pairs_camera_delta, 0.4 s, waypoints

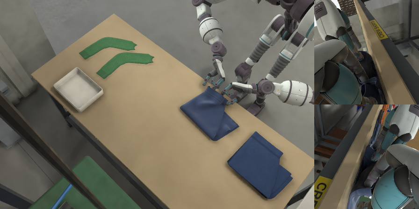R 324 -117 1929, -70 71 -2, 65 63 -43, 20, tips 21 30 153, 23 86 155, 8 54 93. L 421 -29 1882, -73 68 -1, 66 69 -30, 20, tips 22 -30 153, 22 -86 155, 9 -54 93. Base. Camera 1677, -2 -48 -88

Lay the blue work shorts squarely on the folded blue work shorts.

R: position x=+31 y=-43 z=+11 rotation rx=+2.3 ry=+1.5 rz=-1.4 grip=-1 thumb thumb_x=+0 thumb_y=+0 thumb_z=+0 index index_x=+0 index_y=+0 index_z=+0 middle middle_x=+0 middle_y=+0 middle_z=+0 | L: position x=+47 y=-27 z=+2 rotation rx=+2.1 ry=+2.1 rz=-1.1 grip=-1 thumb thumb_x=+0 thumb_y=+0 thumb_z=+0 index index_x=+0 index_y=+0 index_z=+0 middle middle_x=+0 middle_y=+0 middle_z=+0
